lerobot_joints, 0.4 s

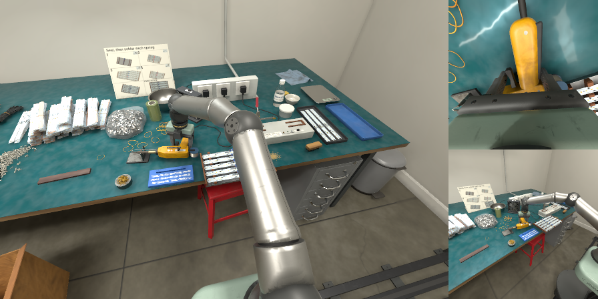R joints 3 62 42 58 -35 69 53, 700 194 22, 1 8 -100, -37 -93 -8, 71. Torso joints 376. Base. Camera 13 134 641, 70 -14 -70, -20 -98 0
{"j1.pos": 3.5, "j2.pos": 62.5, "j3.pos": 42.1, "j4.pos": 57.6, "j5.pos": -34.6, "j6.pos": 69.1, "j7.pos": 53.1, "grip.pos": 64, "t1.pos": 375.9, "forward.pos": 0.0, "left.pos": 0.0, "turn_left.pos": 0.0}

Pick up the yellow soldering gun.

{"j1.pos": 4.3, "j2.pos": 62.6, "j3.pos": 43.6, "j4.pos": 57.9, "j5.pos": -35.9, "j6.pos": 69.5, "j7.pos": 53.6, "grip.pos": 57, "t1.pos": 374.1, "forward.pos": 0.0, "left.pos": 0.2, "turn_left.pos": 0.0}
